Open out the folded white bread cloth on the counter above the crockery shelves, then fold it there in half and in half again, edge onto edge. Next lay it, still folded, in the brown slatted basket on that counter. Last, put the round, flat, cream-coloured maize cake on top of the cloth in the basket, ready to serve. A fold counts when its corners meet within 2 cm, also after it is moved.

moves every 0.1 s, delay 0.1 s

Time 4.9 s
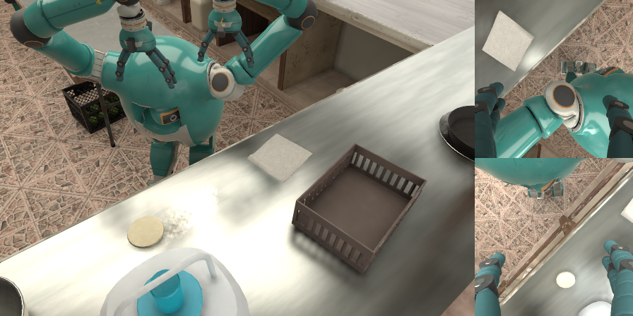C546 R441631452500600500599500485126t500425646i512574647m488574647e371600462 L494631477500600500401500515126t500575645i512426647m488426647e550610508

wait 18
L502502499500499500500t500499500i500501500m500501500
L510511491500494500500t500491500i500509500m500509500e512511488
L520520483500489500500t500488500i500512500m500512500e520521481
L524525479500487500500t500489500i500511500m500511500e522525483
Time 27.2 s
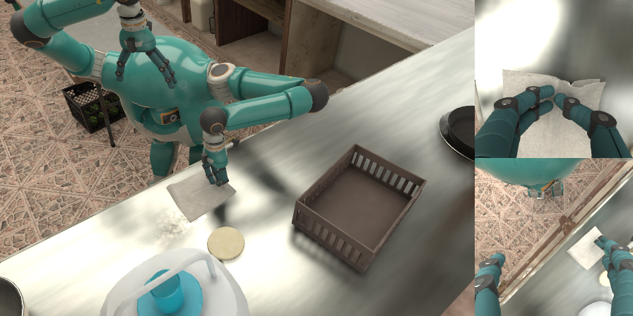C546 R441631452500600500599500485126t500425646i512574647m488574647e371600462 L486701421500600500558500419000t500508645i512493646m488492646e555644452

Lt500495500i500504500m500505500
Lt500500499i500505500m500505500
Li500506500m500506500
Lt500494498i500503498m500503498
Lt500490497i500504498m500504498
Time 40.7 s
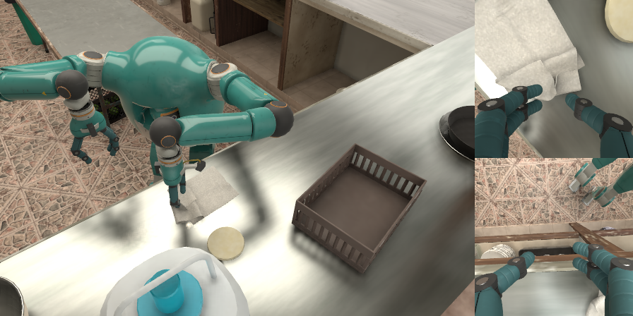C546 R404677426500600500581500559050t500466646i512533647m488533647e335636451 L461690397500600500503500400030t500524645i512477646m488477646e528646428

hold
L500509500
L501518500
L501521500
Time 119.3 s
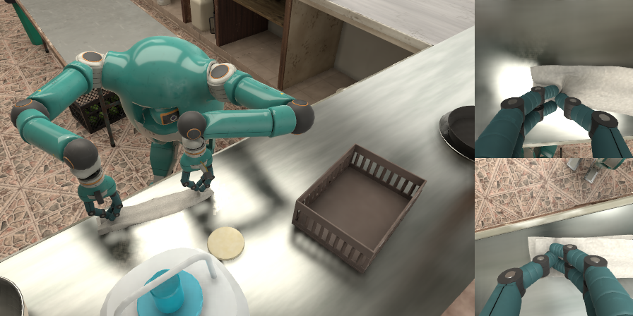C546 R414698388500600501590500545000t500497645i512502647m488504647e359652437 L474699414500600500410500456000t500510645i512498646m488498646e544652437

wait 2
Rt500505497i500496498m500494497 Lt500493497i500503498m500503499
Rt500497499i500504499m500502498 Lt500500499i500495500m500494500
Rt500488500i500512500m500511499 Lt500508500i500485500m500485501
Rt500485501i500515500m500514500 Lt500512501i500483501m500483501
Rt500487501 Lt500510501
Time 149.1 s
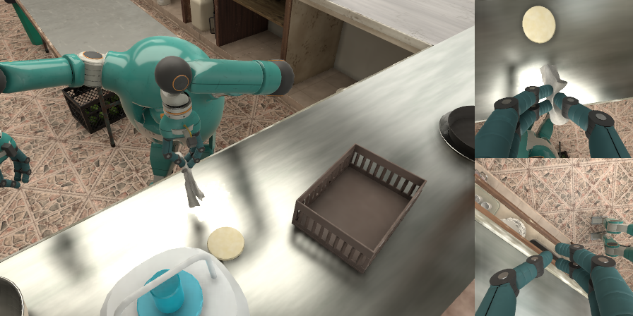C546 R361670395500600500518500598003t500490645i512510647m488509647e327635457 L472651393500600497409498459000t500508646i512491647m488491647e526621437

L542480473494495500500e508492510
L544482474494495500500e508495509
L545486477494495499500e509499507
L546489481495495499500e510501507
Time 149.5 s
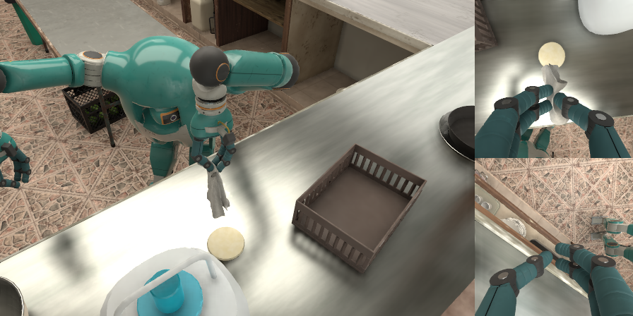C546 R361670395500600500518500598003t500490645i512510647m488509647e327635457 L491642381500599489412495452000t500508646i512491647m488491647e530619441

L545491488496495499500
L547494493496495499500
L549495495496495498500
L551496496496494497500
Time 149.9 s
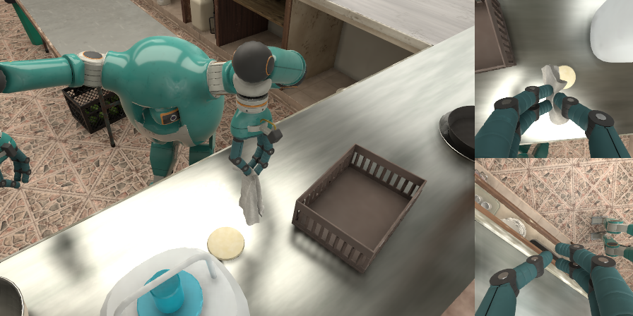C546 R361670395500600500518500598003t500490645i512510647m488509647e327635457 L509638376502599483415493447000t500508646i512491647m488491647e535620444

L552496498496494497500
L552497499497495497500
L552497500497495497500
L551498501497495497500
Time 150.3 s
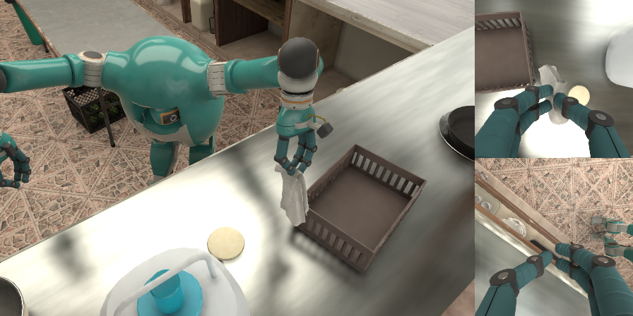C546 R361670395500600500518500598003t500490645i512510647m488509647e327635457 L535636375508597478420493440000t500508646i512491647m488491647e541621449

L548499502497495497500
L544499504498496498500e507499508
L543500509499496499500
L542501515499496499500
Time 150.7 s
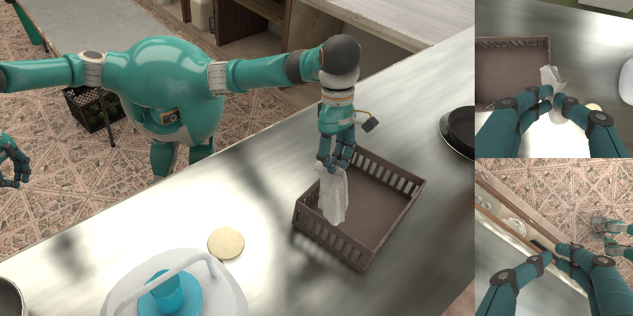C546 R361670395500600500518500598003t500490645i512510647m488509647e327635457 L556636376512596476424493435000t500508646i512491647m488491647e545622452

L543503522500496499500
L543504529500496499500
L542505534501496499500
L540506536501497499500
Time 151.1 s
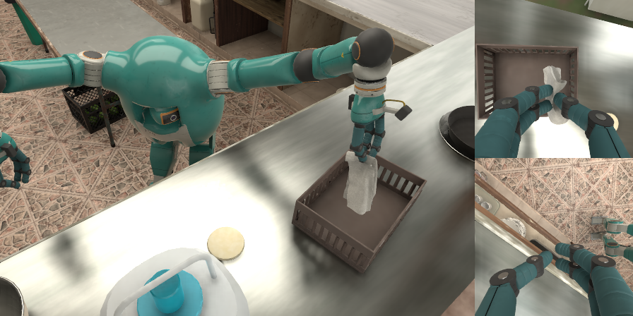C546 R361670395500600500518500598003t500490645i512510647m488509647e327635457 L575637387515596476429494430000t500508646i512491647m488491647e552625459

L537508534501497499500
L533508532502497499500
L526509527503498499500
L519512520503499500500e508506514
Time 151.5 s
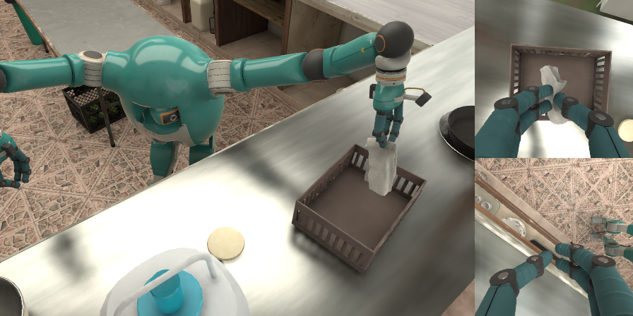C546 R361670395500600500518500598003t500490645i512510647m488509647e327635457 L591640402517596479432496427000t500508646i512491647m488491647e560631468

L514520514504499502500e506506511
L511528511506500505500
L508537508508500507500
L506540505509500508500
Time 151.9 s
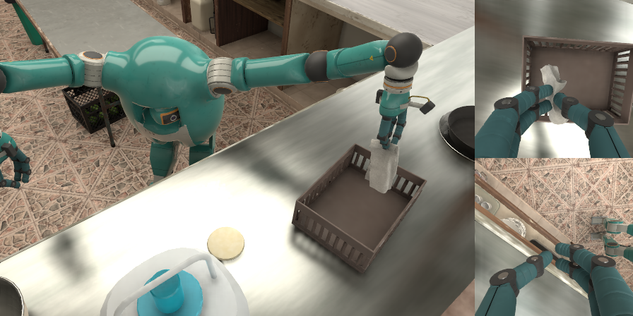C546 R361670395500600500518500598003t500490645i512510647m488509647e327635457 L597650408512598487432499427000t500508646i512491647m488491647e563634473

L503526503506500506500
hold
hold
hold
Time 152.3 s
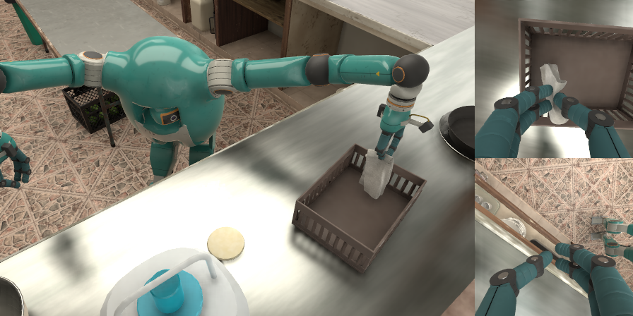C546 R361670395500600500518500598003t500490645i512510647m488509647e327635457 L598659410506600494432499426000t500508646i512491647m488491647e563636472

hold
hold
L500500499
hold
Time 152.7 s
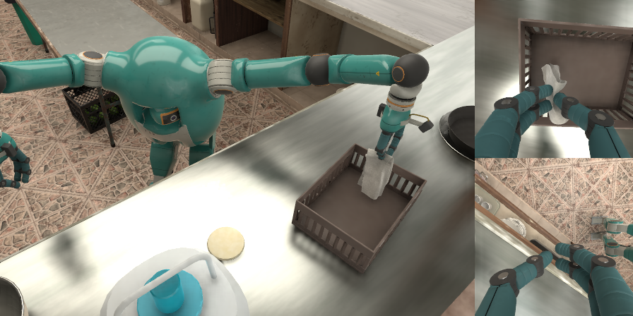C546 R361670395500600500518500598003t500490645i512510647m488509647e327635457 L598659410506600494432499426000t500508646i512491647m488491647e563636472

L500501499
hold
L500500500
hold
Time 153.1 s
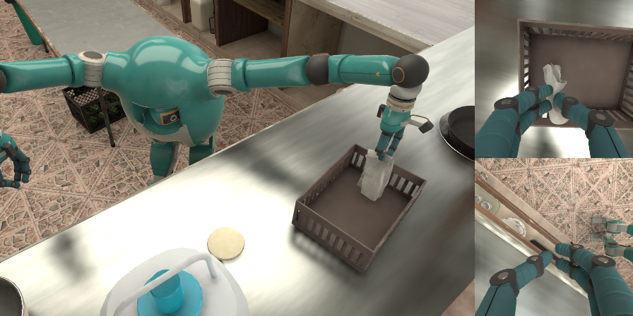C546 R361670395500600500518500598003t500490645i512510647m488509647e327635457 L598659409506600494432499426000t500508646i512491647m488491647e563636472

hold
hold
hold
hold
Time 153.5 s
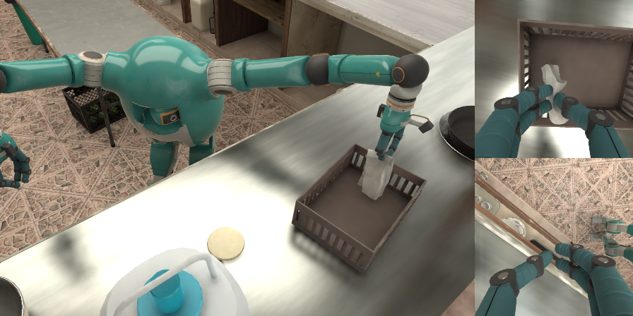C546 R361670395500600500518500598003t500490645i512510647m488509647e327635457 L598659409506600494432499426000t500508646i512491647m488491647e563636472

hold
hold
hold
hold
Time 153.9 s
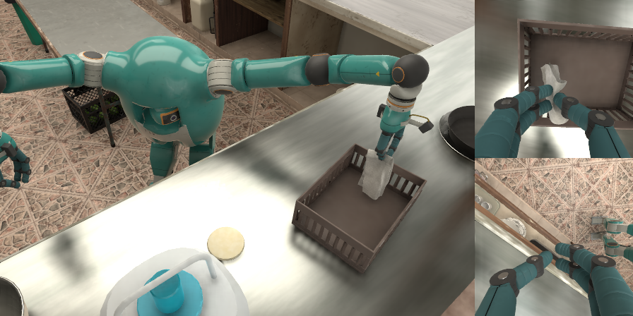C546 R361670395500600500518500598003t500490645i512510647m488509647e327635457 L598659409506600494432499426000t500508646i512491647m488491647e563636472

hold
hold
L499501499
L495509494502500502500
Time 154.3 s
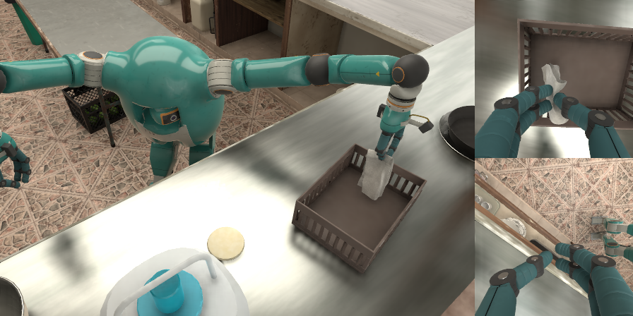C546 R361670395500600500518500598003t500490645i512510647m488509647e327635457 L598659409506600494432499426000t500508646i512491647m488491647e563636472

L490517488504500503500
L487519484503500503500
L485518483502500503500
L484518482502500502500
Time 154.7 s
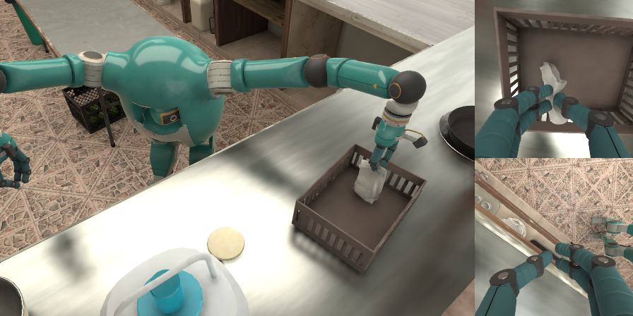C546 R361670395500600500518500598003t500490645i512510647m488509647e327635457 L593667404502600498432500427000t500508646i512491647m488491647e562635469

L483519482
L483520482
L483521482e499505492
L484522482500499501500e497505491
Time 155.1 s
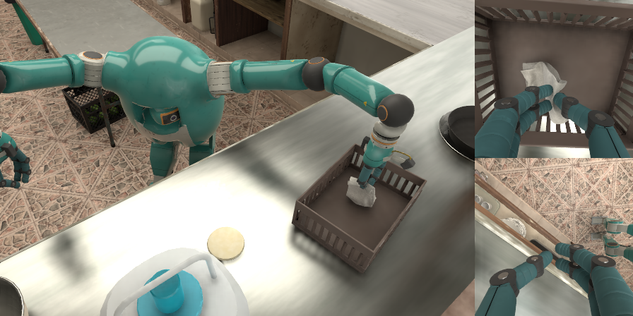C546 R361670395500600500518500598003t500490645i512510647m488509647e327635457 L586676396501600500432501427000t500508646i512491647m488491647e560635465

L485523483e497504491
L486522484
L486523485
L488522486
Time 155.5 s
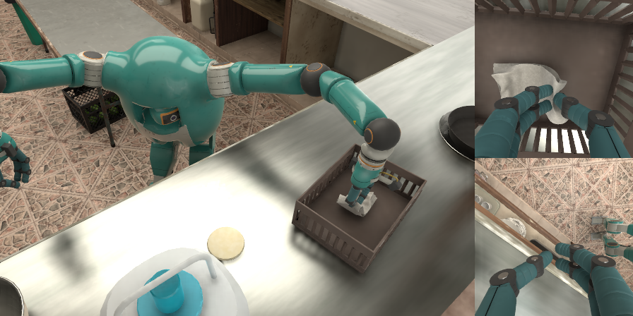C546 R361670395500600500518500598003t500490645i512510647m488509647e327635457 L579686389500600500433500426000t500508646i512491647m488491647e559637461

L489520487
L490517489
L492514491
L495509495
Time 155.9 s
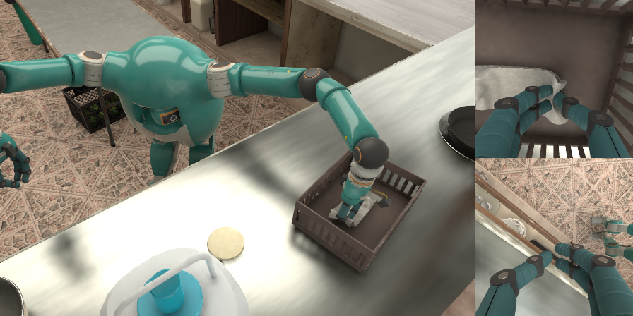C546 R361670395500600500518500598003t500490645i512510647m488509647e327635457 L574695383500600500432500426000t500508646i512491647m488491647e557639457

hold
hold
L500499500500500499500
hold
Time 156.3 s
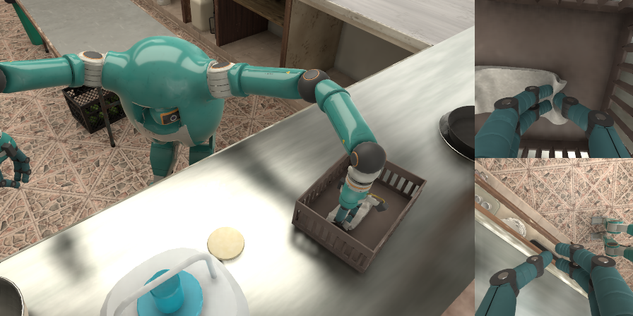C546 R361670395500600500518500598003t500490645i512510647m488509647e327635457 L573696383500600500432500426000t500508646i512491647m488491647e556639456

L500500500500500500500
Lt500491496i500507497m500507497
Lt500506502i500493502m500492502
Lt500538504i500465504m500465504
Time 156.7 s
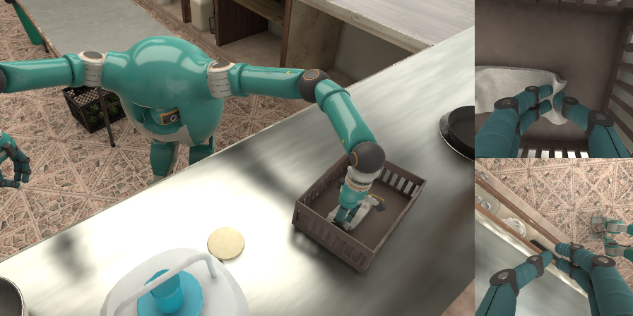C546 R361670395500600500518500598003t500490645i512510647m488509647e327635457 L573696382500600500432500426000t500508646i512491647m488491647e556639456

Lt500551502i500445500m500446501
Lt500550496i500453497
Lt500531495i500471495m500470495
Lt500515496
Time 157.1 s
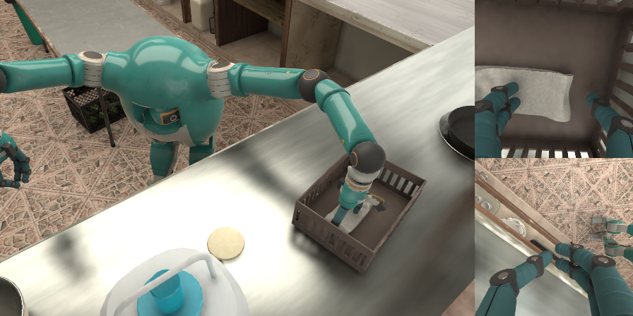C546 R361670395500600500518500598003t500490645i512510647m488509647e327635457 L573696382500600500432500426102t500560648i512440649m488441650e556639456

hold
Li500498499
hold
hold
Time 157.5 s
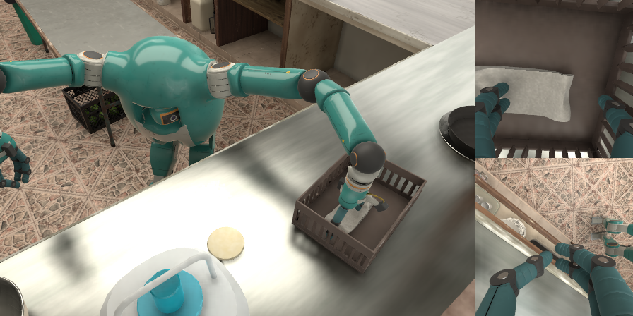C546 R361670395500600500518500598003t500490645i512510647m488509647e327635457 L573696382500600500432500426120t500569646i512433647m488432647e556639456

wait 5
L500499500
L500494499
L499488499
L498483499
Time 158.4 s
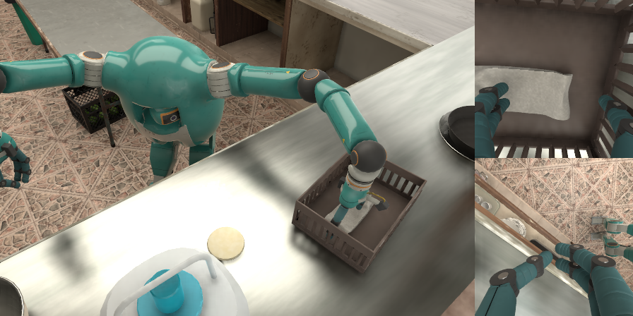C546 R361670395500600500518500598003t500490645i512510647m488509647e327635457 L573694382500600500432500426120t500570645i512432647m488432647e556639456

L498478498
L498472498499500499500
L497467498498500498500
L494465496498500498500
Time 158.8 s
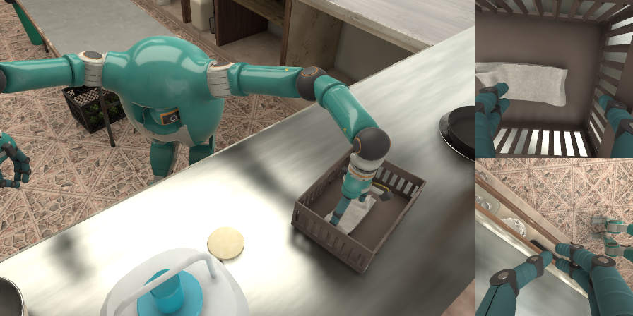C546 R361670395500600500518500598003t500490645i512510647m488509647e327635457 L573685382501600499432500426120t500569646i512432647m488432647e555637455

L488467494497501498500
L477470490497501498500
L468474487497501498500e489487494
L463485486498502498500e488487492
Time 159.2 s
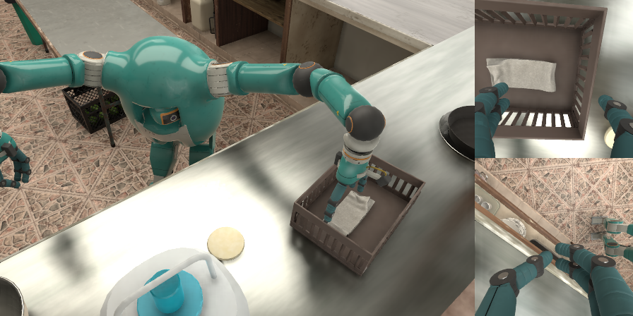C546 R361670395500600500518500598003t500490645i512510647m488509647e327635457 L567671379504600495432499427120t500569646i512432647m488432647e552632453

L462495486500502499500e488493490
L461501485501502501500e486496486
L460504485501502502500
L459505487501502502500
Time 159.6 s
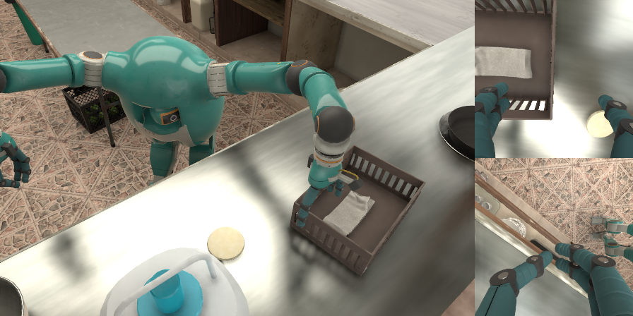C546 R361670395500600500518500598003t500490645i512510647m488509647e327635457 L548667372505600494430499429120t500569646i512432647m488432647e546628449

L458505489501502502500
L461506492501502501500
L464507495501502501500
L466509497
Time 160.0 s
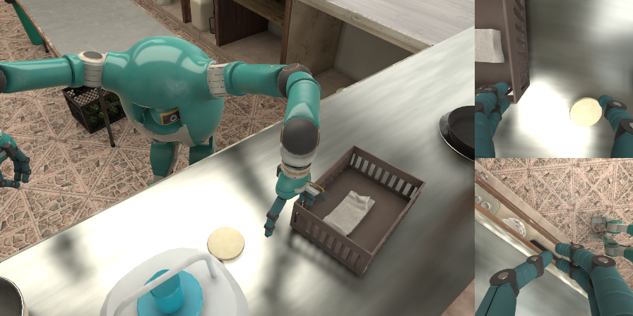C546 R361670395500600500518500598003t500490645i512510647m488509647e327635457 L530670367503600495428499431120t500569646i512432647m488432647e540628443

L467511499501501501500
L469513500
L470516500501501501500
L471518500501501501500e493500494
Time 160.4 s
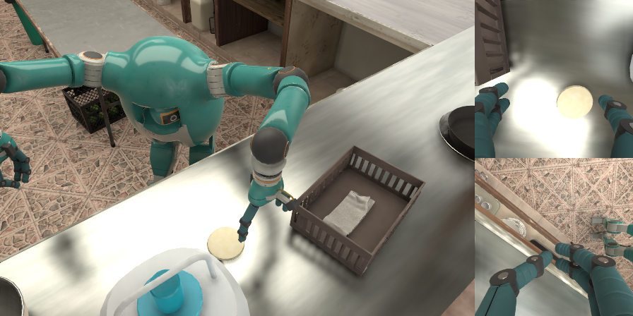C546 R361670395500600500518500598003t500490645i512510647m488509647e327635457 L516675367502600496426499432120t500569646i512432647m488432647e537628441

L471520501502501501500
L472522501
L474524501501501500500
L475525502501501500500
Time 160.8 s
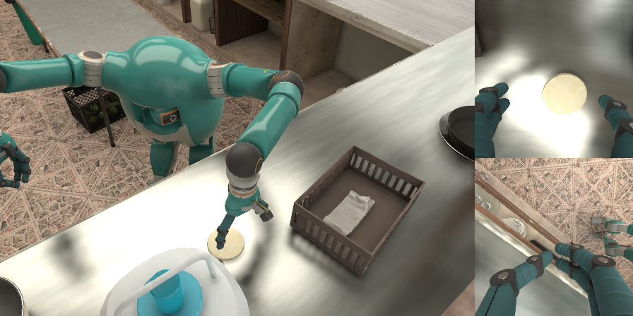C546 R361670395500600500518500598003t500490645i512510647m488509647e327635457 L503685367501600499426500433120t500569646i512432647m488432647e534629437

L478525503
L487515502501500501500
L496505500
hold
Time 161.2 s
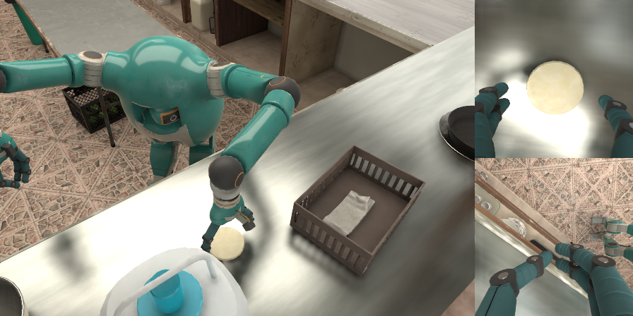C546 R361670395500600500518500598003t500490645i512510647m488509647e327635457 L495693368500600500425500434120t500569646i512432647m488432647e532632435

L500500500
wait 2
L501500501
L501499501
hold
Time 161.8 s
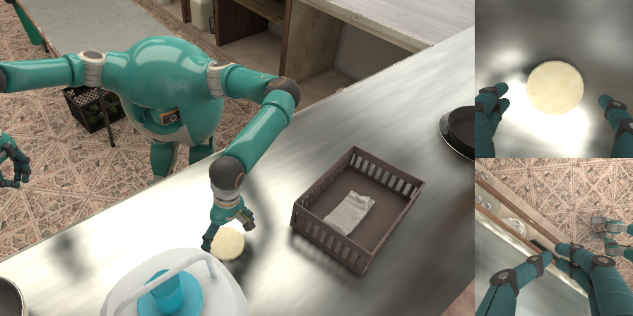C546 R361670395500600500518500598003t500490645i512510647m488509647e327635457 L496693368500600500425500434120t500569646i512432647m488432647e532632435

hold
hold
L510489499t500490500i500508500m500507500
L520478498499500500500t500487500i500512500m500511500
L525474498498500500500t500489500i500512500m500510500
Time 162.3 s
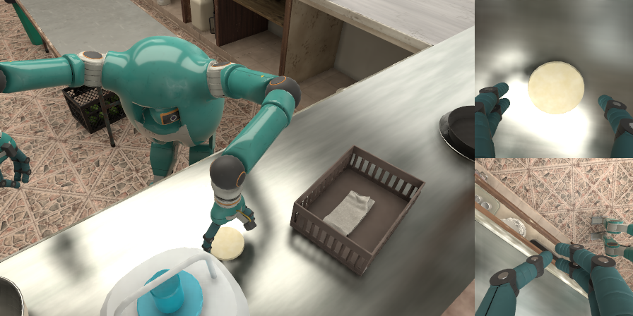C546 R361670395500600500518500598003t500490645i512510647m488509647e327635457 L497691368500600500425500434116t500567646i512434647m488434647e532632435

L525476499t500494500i500512500m500510500
L526478499499499499500t500496500i500512500m500510500
L527481499499499499500t500496500i500512500m500510500e504493506
L528483499t500494500i500512500m500510500
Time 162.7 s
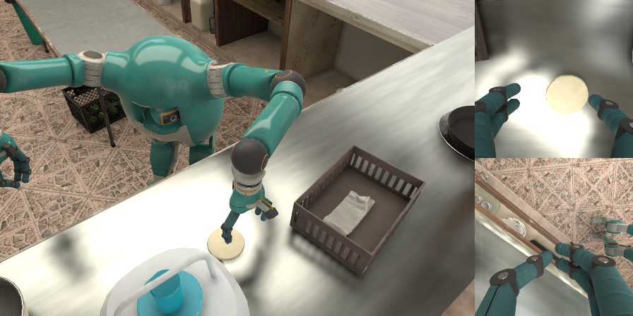C546 R361670395500600500518500598003t500490645i512510647m488509647e327635457 L508680368500600498426499433089t500555646i512450647m488448647e535629439

L529485500499499500500t500492500i500512500m500511500
L531487500498499499500t500491500i500512500m500511500
L533488501498499498500t500491500i500512500m500512500
L535489503498498498500t500492500i500512500m500512500
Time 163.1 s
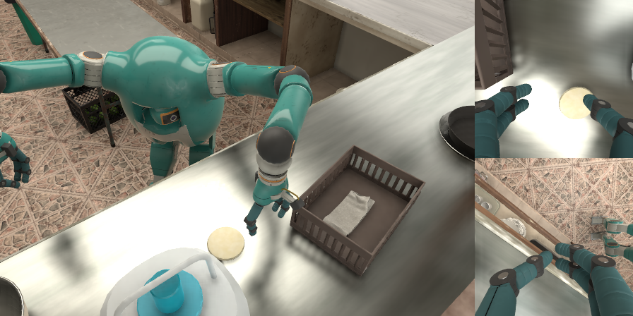C546 R361670395500600500518500598003t500490645i512510647m488509647e327635457 L521673367501600496426498432067t500547646i512465647m488460647e538628442

L535490506499498499500t500491500i500511500m500513500
L537492507499498499500t500488500i500505500m500512500
L537493508498498498500t500488500i500504500m500506500
L536495509499498498500t500487500m500504500
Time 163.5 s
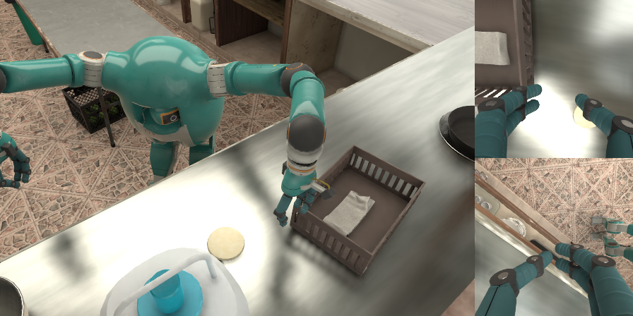C546 R361670395500600500518500598003t500490645i512510647m488509647e327635457 L537669369503600494428498430042t500535646i512477647m488475647e543628446

L535496510499498499500t500496499i500505499m500505499
L535499511t500490496i500510497m500511496
L535501513500499500500t500496499i500502499m500502499
L536503517t500492498i500503499m500503499e512501513
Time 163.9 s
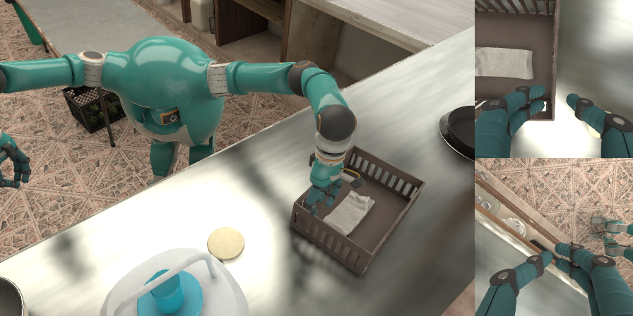C546 R361670395500600500518500598003t500490645i512510647m488509647e327635457 L553667374505600492430498428025t500524645i512482646m488482646e548630450

L536504519501499500500t500503501i500496501m500496501
L534504520t500502502i500495502m500496502
L530505519t500503502
L522506514501500500500m500497501
